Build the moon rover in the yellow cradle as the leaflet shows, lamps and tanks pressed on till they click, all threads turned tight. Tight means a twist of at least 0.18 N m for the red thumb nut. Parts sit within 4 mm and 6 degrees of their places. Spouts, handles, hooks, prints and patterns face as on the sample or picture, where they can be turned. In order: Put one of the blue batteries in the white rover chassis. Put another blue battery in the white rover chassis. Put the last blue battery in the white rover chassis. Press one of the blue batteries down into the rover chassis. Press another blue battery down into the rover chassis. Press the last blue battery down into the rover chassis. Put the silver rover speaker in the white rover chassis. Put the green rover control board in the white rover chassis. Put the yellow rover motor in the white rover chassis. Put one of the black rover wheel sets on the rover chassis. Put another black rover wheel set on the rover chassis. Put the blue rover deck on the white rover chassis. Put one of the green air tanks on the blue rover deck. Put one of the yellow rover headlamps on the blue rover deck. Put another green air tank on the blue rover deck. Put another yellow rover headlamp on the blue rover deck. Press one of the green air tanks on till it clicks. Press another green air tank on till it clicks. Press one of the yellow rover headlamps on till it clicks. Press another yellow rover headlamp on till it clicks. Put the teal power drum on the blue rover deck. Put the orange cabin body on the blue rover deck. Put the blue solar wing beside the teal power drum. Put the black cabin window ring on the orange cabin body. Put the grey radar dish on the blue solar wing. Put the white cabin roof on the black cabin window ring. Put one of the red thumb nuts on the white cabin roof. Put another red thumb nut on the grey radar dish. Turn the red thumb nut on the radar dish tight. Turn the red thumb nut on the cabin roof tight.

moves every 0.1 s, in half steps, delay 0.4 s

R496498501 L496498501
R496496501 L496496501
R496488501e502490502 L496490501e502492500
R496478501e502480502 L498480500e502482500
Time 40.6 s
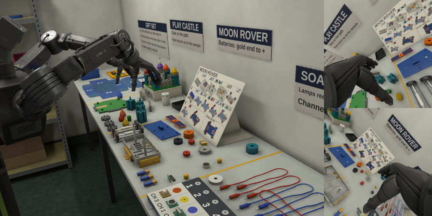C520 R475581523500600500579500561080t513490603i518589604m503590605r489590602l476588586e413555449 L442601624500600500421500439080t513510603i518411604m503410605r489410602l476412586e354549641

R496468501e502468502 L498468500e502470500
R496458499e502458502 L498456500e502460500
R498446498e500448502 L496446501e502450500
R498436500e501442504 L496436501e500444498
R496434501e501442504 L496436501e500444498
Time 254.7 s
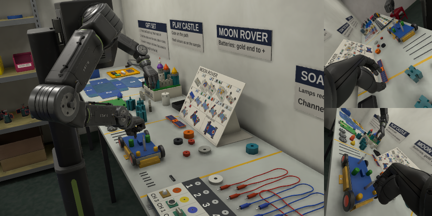C520 R459632527510596524536474589000t518537570i514542605m505536564r492534556l481532550e425562433 L470622655500600500446500584025t512480604i520442605m505442605r492466555l482467550e403533666

Rt499481499i504511497m501521503
Rm501509499
hold
hold
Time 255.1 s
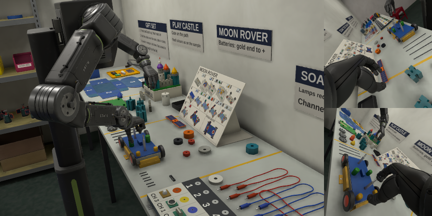C520 R459632527510596524536474589072t513497605i518585606m504581606r492534556l482532550e425562433 L470622655500600500446500584025t512480604i520442605m505442605r492466555l482467550e403533666

Rt500499500
R508502499500502500500t500508501i500496501m500495500
R531504502498506502500i500490501m500489500
R561508504496512503500t500512501i500488500m500487500
R596514509494520503500t500509503i500497501m500497501r500500499l500501499
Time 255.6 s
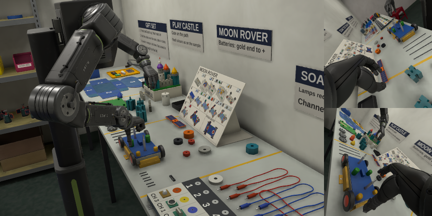C520 R459632527510596524536474589080t513490603i520589604m505589605r492534556l482532550e425562433 L470622655500600500446500584025t512480604i520442605m505442605r492466555l482467550e403533666

R621518512492524503500t500495500i500504499m500499500r500499500l500501500
R635520514492528503500t500497499i500499499m500498500
R639520513492528503500i500497499
R641520513493528505500i500495498
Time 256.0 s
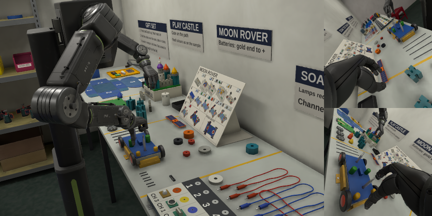C520 R465633527510597523540475588065t513499605i520577606m505578605r492534556l482532550e428566434 L470622655500600500446500584025t512480604i520442605m505442605r492466555l482467550e403533666

R641520513493528505500t500503499i500500499r500501500
R641520513493528505500t500507501i500499500m500496500
R641520513493528505500t501530498i499488500m500486498r500501498l501500498
R641518515495528505500t500502500i500499500m500501500r500499500l501499500
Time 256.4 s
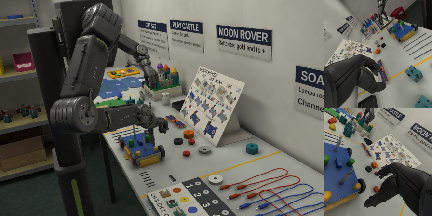C520 R487637529511598517554480582066t513498605i520577606m505576605r492533556l482533550e438577441 L470622655500600500446500584025t512480604i520442605m505442605r492466555l482467550e403533666

R641518513495528505500m500505500r500500501
R641518513495528505500t499487500r500500501l500500501
R641518513493528505500
R641520513493528505500
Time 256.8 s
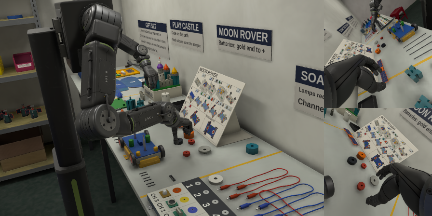C520 R511641531509599511567486573042t513515605i519570606m505568605r492534555l482533549e451586451 L470622655500600500446500584025t512480604i520442605m505442605r492466555l482467550e403533666

R641520513495528507500
R641520513495528507500
R641520513495528507500
R639522513495528507500
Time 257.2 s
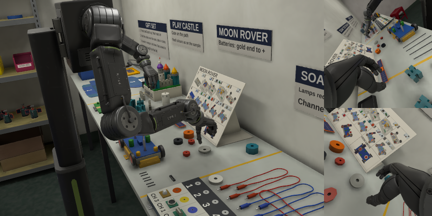C520 R535645533507600506578491562059t513504605i520575605m505576605r492534556l482533550e465592464 L470622655500600500446500584025t512480604i520442605m505442605r492466555l482467550e403533666

R627524511495526505500
R598526509497520505500
R567524505496514503500
R536516501498508500500
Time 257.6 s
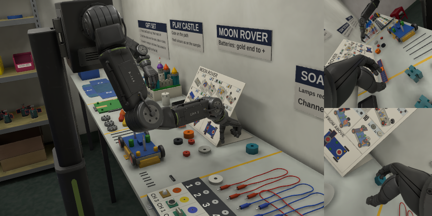C520 R559648535502600502587497548059t513503605i520575605m505576605r492534556l482533550e481591480 L470622655500600500446500584025t512480604i520442605m505442605r492466555l482467550e402533666

R516508498
hold
hold
hold
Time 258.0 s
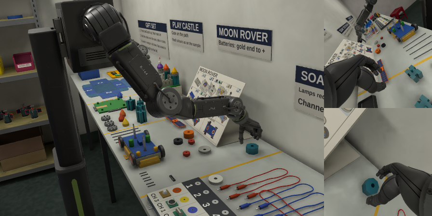C520 R575653537499600500592501538060t513503605i520575605m505576605r492534556l482533550e493586492 L470622655500600500446500584025t512480604i520442605m505442605r492466555l482467550e402533666

hold
R498498500
hold
hold
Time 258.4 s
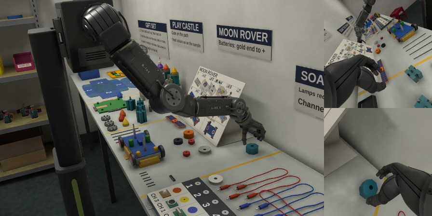C520 R576654537500600500593500537060t513503605i520575605m505576605r492534556l482533550e493586492 L470622655500600500446500584025t512480604i520442605m505442605r492466555l482467550e402533666

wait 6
R497512496
R497528496
R497538496
R500538498t500502500i500498500m500497500
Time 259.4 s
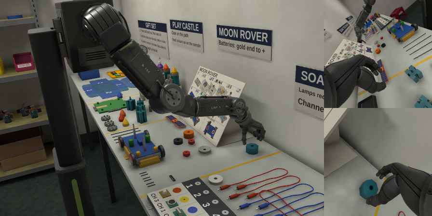C520 R576653537500600500593500537060t513503605i520575605m505576605r492534556l482533550e493586493 L470622655500600500446500584025t512480604i520442605m505442605r492466555l482467550e402533666

R499528496t500508500i500492500m500491500
R498518498t500501500i500499500m500499500
Rt500507500i500497500m500497500r500500499l500500499
R498502498t500502500i500497500m500496500r499500500l500499500
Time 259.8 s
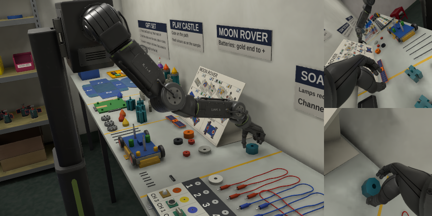C520 R576659537500600500593500538059t513504605i520575605m505575605r492534556l482533550e494585495 L470622655500600500446500584025t512480604i520442605m505442605r492466555l482467550e402533666

Rt500503500m500495500r499500500
Rt500504500i500495500m500495500r500500501
Rt500502500i500499500m500499500r501500500
Rt500508499i500497499m500497499r501500499l500501499
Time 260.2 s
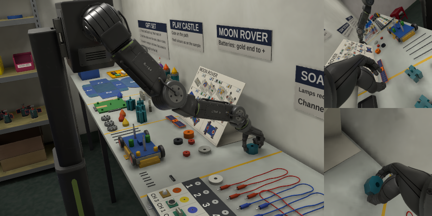C520 R576661537500600500593500537047t513510605i520570605m505570605r492534555l482533550e495584497 L470622655500600500446500584025t512480604i520442605m505442605r492466555l482467550e402533666

Rt501515498i500495499m500495499r500500497l501500498
Rt501515498i500494500m500494499
Rt501516498i499491500m500491499r500500497l501500498
Ri499491499m500491498l501500498
R499486496r500500498
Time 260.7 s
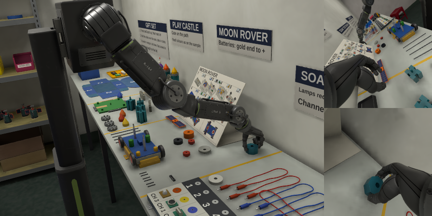C520 R576661537500600500593500537044t513511605i520568605m505568605r492534554l482533549e495584497 L470622655500600500446500584025t512480604i520442605m505442605r492466555l482467550e402533666

R499466496r500500498l500500498
R494434499
R484404502500496498500r500500498l500500498
R464390505500492500500
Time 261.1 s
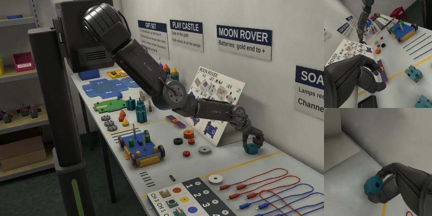C520 R576661537500600500593500537043t513511605i520567605m506567605r492533552l483532547e495584496 L470622655500600500446500584025t512480604i520442605m505442605r492466555l482467550e402533666

R439390510500484500500
R413410516502476500500r500501498l500501499
R390436523500470500500
R375458527500466502500
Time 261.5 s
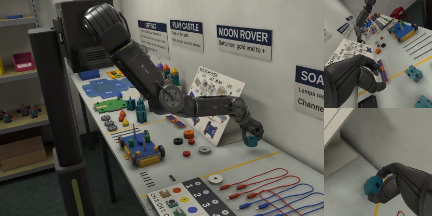C520 R574648537500600500592500539043t513511605i520567605m506567605r492533550l482533545e491587489 L470622655500600500446500584025t512480604i520442605m505442605r492466555l482467550e402533666

R369474530500464502500
R365484531500464502500r499501499l500501499
R365488531500462502500
R363490531500462502500
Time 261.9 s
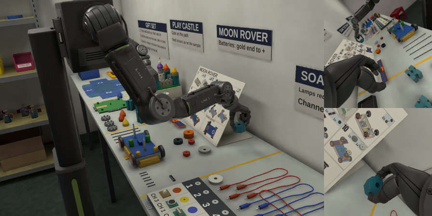C520 R559635541501600500585499552043t513511605i520567605m506567605r492534548l482534544e482591480 L470622655500600500446500584025t512480604i520442605m505442605r492466555l482467550e402533666

R365490529500462502500
R365490531502464502500
R365490531502462502500
R363490531500462502500
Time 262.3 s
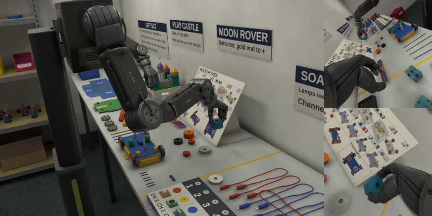C520 R537633547501600499572500569043t513511605i520567605m506567605r491535547l482534543e473593473 L470622655500600500446500584025t512480604i520442605m505442605r492466555l482467550e402533666

R363490529500462502500
R363490531500462502500
R365490531500464502500
R365488531500464502500
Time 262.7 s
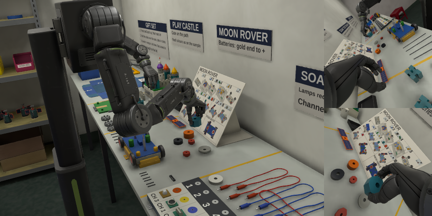C520 R515631552501600500556499583043t513511605i520567605m506567605r491535547l482534543e465593468 L470622655500600500446500584025t512480604i520442605m505442605r492466555l482467550e403533666

R365488529500464502500
R365490529500462502500
R365490529500462502500
R367490530500462502500
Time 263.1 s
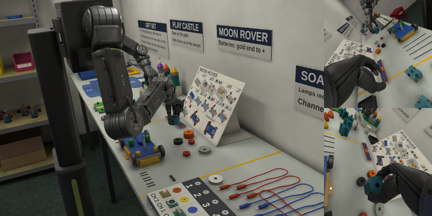C520 R492629558501600500538500592043t513511605i520567605m506567605r491535547l482534543e458594467 L470622655500600500446500584025t512480604i520442605m505442605r492466555l482467550e403533666

R369492530500464502500
R384498526500468502500
R412504518500476500500
R443508510502484500500
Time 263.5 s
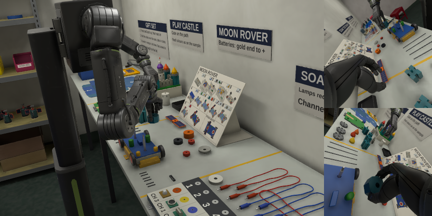C520 R470628564501600500518500598043t513511605i520567605m506567605r491535547l482534543e453595468 L470622655500600500446500584025t512480604i520442605m505442605r492466555l482467550e403533666

R466506505
R484504500500496502500
R492502499500498502500
R496500499
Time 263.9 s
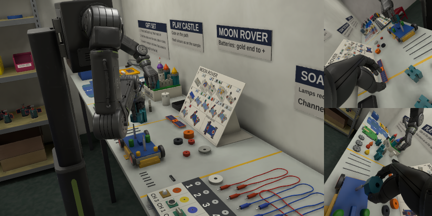C520 R454628568501600500502500600043t513511605i520567605m506567605r491535547l482534543e448596471 L470622655500600500446500584025t512480604i520442605m505442605r492466555l482467550e403533666

hold
hold
hold
R500514498500498500500
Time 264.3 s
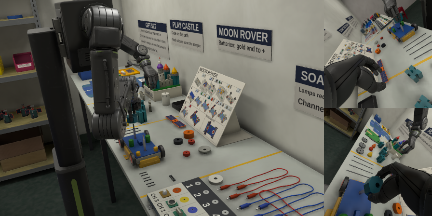C520 R452628568500600500500500600043t513511605i520567605m506567605r491535547l482534543e448596472 L470622655500600500446500584025t512480604i520442605m505442605r492466555l482467550e403533666

R500530500
R500544500
R500550498500498500500
R500554498
R500554498
R500554498
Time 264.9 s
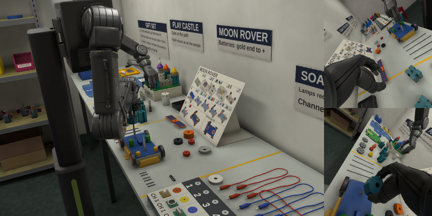C520 R452631569500600500500500600043t513511605i520567605m506567605r491535547l482534543e448596472 L470622655500600500446500584025t512480604i520442605m505442605r492466555l482467550e403533666

R499554496
R499548496
R499538496
R500526498
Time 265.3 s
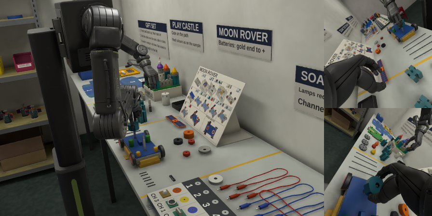C520 R452640569500600500499500600043t513511605i520567605m506567605r491535547l482534543e449596472 L470622655500600500446500584025t512480604i520442605m505442605r492466555l482467550e403533666

R500516498
hold
Rt501513498i500495499m499494499r500501500
Rt500504500i500498500m500498500
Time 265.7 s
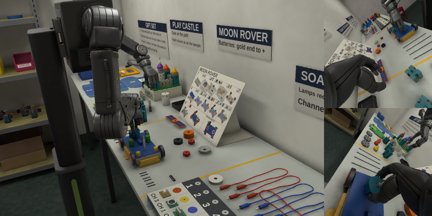C520 R452648569500600500499500600043t513511605i520567605m506567605r491535547l482534543e449596472 L470622655500600500446500584025t512480604i520442605m505442605r492466555l482467550e403533666

Rt500499500i500501500m500501500r500499500
Rt500499500i500501500r500499500
Rt500498500i500502500m500502500
Rt500498500i500502500m500502500
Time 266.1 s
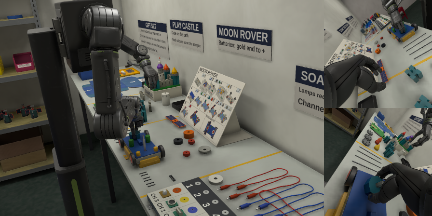C520 R452650569500600500499500600043t513511605i520567605m505567605r491535547l482535543e449596472 L470622655500600500446500584025t512480604i520442605m505442605r492466555l482467550e403533666

Rt500496500i500504500m500504500
Rt500497500r500500501l500500501
Rr500499503l500499504
Rr500499506
Rt500501500l500499502
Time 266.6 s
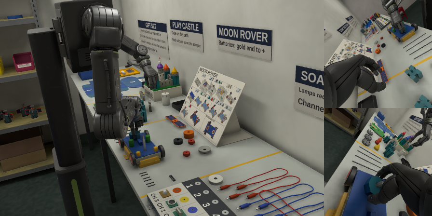C520 R452650569500600500499500600050t513507605i520570605m505570605r492535547l482534543e449596472 L470622655500600500446500584025t512480604i520442605m505442605r492466555l482467550e403533666

Rl501499503
Rr500500502
Rr500500502
Rl500500501
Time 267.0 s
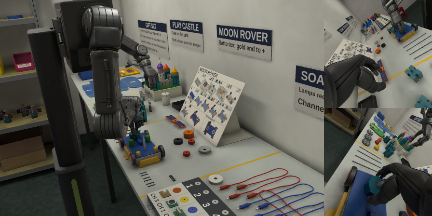C520 R452650569500600500499500600054t513505605i520572605m505572605r492533552l482533546e449596472 L470622655500600500446500584025t512480604i520442605m505442605r492466555l482467550e403533666

Rl500500501
Rr500500501l500500501
R499488496 L504502487500498500500t501506500i500494500m500494500
R503466494 L516510472500494500500t501511500i500488500m500488500
R518442481 L531520447500488500500t500516500i500484500m500484500
R537422463500498500500 L548530423500480500500t500512500
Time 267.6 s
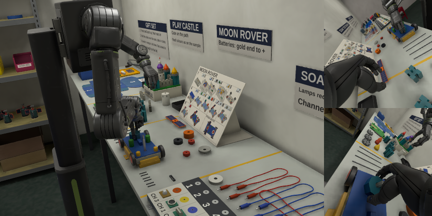C520 R452650569500600500499500600053t513506605i520572605m505572605r492533555l482532549e449596472 L470622655500600500446500584025t512480604i520442605m505442605r492466555l482467550e403533666

R561422441500496500500 L561536403500476500500i500494500
R580436424500494500500 L566540394500472500500e570522496
R593454413500492500500 L570542390500472498500e586516494
R598466408500492500500 L570542390502472498500e610506489
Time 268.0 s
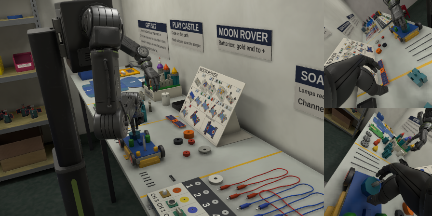C520 R455642566500600500499500600053t513506605i520572605m505572605r492533556l482532550e451595469 L474625648499600500441500581055t512494605i520426605m505426605r492466555l482467550e406535666

R595476410500494500500 L564540396502474498500e619502482
R586480420500494500500 L555534404500478498500e594520477
R577482427 L550528410498480498500e549550475
R579484427500494500500 L550530410498480498500
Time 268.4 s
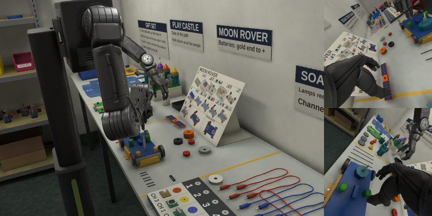C520 R469633553500600500495500600053t513506605i520572605m505572605r492533556l482532550e463588456 L485633631498600500429499571059t513497605i520425605m505425605r492466555l482467550e420538665

R586482420500494500500 L558536407500474498500
R595480412500494498500 L564542404502470498500
R600480407500494498500 L569544400502470498500
R602480407500494500500 L569546398502470498500
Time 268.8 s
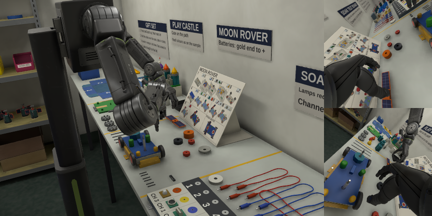C520 R483630540500600500492500600053t513506605i520572605m505572605r492533556l482532550e474577445 L495638615499600499422499562059t513497605i520425605m505425605r492466555l482467550e432545661

R602480407500494500500 L567546398502470498500
R602478407500494500500 L555544414502474498500
R600478407500494500500 L540540436500480498500
R600476407500494500500 L523530461
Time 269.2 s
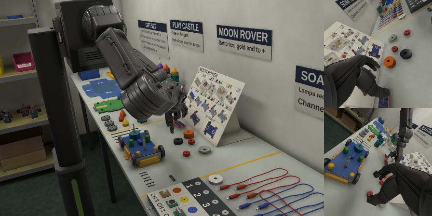C520 R499627525500600500487500599053t513506605i520572605m505572605r492533556l482532550e483561435 L506646598499600500413499549059t513497605i520425605m505425605r492466555l482467550e436563650

R599478410500494500500 L511520480
R599478410500494500500 L503510494502496500500
R597482410500492500500
R584488422 L498500500
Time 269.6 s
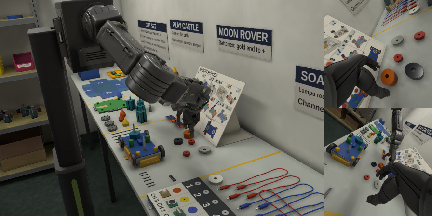C520 R516624509500600500484500599053t513506605i520572605m505572605r492533556l482532550e486548430 L514652585499600499408500539059t513497605i520425605m505425605r492466555l482467550e440575637

R566498438500494498500
R541504460
hold
R505502493
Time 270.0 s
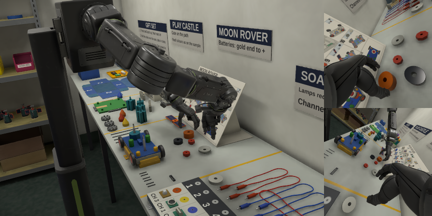C520 R533621494500600500480500598053t513506605i520572605m505572605r492533556l482532550e488546430 L514654584499600500407499537059t513497605i520425605m505425605r492466555l482467550e441576635

hold
hold
hold
R498498500
